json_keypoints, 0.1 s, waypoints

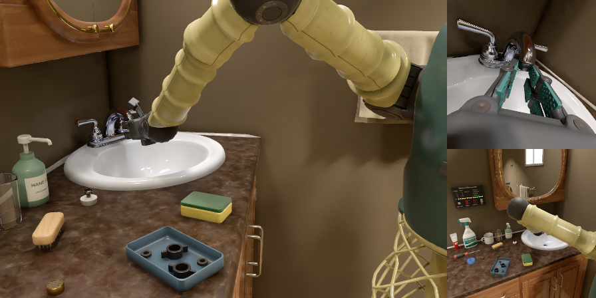R 516 -782 83, -9 -96 -26, -99 7 9, 23. Camera 1003 316 397, -57 -76 -31, -80 60 1
{"arm": {"points": [527.4, -666.3, 114.3, 537.5, -783.2, 81.1, 494.6, -780.0, 84.9]}}

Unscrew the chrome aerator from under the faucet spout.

{"arm": {"points": [533.9, -666.1, 112.3, 526.1, -782.2, 81.5, 505.9, -779.6, 83.6]}}
